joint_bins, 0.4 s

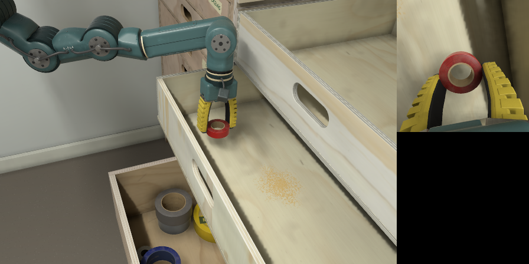R joints -66 53 38 12 -8 -103 65, 310 484 441, 12 -5 -99, -2 -100 5, 57. Torso joints 482. Base. Camera 1034 163 1066, -73 27 -63, 34 94 1

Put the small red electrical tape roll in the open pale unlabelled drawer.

127 129 111 126 131 141 133 131 128 128 128 128
